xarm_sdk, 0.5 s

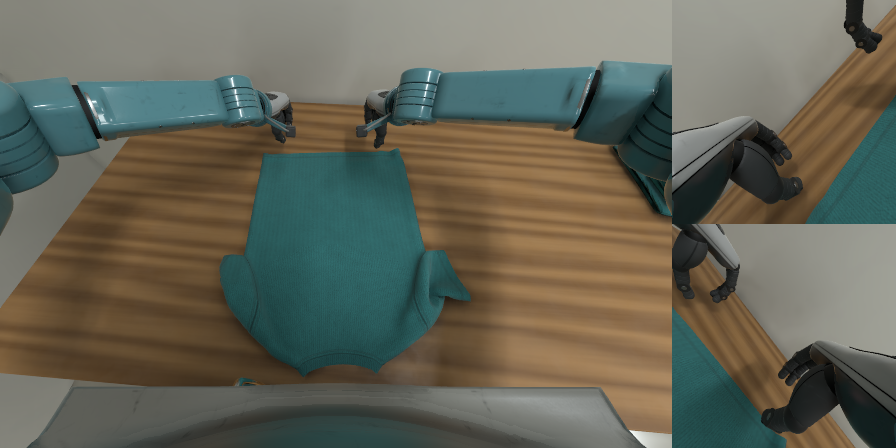R 672 -89 70, 21 0 -98, 96 19 21, 47, tips 15 15 124, 21 78 125, 4 77 125. L 705 130 47, 23 -1 -97, -96 18 -23, 29, tips 15 -25 124, 21 -68 125, 4 -70 125. Base. Head 0 58. Camera 172 0 463, 53 0 -85, 0 -100 0
right.set_servo_cartesian([672.3, -89.3, 70.3, 167.9, 2.2, 100.9])
right.set_gripper_position(419)
right.move_thumb(15.0, 15.4, 124.3)
right.move_index(21.1, 77.9, 125.2)
right.move_middle(4.1, 77.5, 124.9)
left.set_servo_cartesian([705.3, 130.0, 47.3, -166.8, 2.1, -100.3])
left.set_gripper_position(256)
left.move_thumb(15.2, -25.5, 124.0)
left.move_index(20.7, -68.5, 125.2)
left.move_middle(4.0, -70.2, 125.0)
base.move(0.0, 0.0, 0.0)
head.move(0.0, 58.1)

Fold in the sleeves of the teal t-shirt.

right.set_servo_cartesian([609.2, -51.6, 83.0, 171.1, 3.9, 115.6])
right.set_gripper_position(418)
right.move_thumb(15.0, 15.6, 124.2)
right.move_index(21.3, 78.2, 125.0)
right.move_middle(4.4, 77.2, 125.0)
left.set_servo_cartesian([690.4, 141.3, 62.9, -170.0, 3.9, -113.6])
left.set_gripper_position(271)
left.move_thumb(15.3, -23.8, 123.9)
left.move_index(20.7, -69.5, 125.0)
left.move_middle(4.0, -69.6, 125.0)
base.move(0.2, 0.0, 0.0)
